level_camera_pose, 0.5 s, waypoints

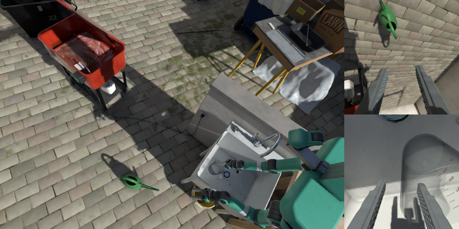R 671 1611 308, -24 95 21, -80 -7 -60, 50. L 335 1394 50, -66 74 12, -44 -26 -86, 44. Base. Camera 1730, 12 90 43, 99 -13 0
R668903327476595521420493440050 L584849263434574512456474414044 B500500500

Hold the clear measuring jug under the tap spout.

R672888324
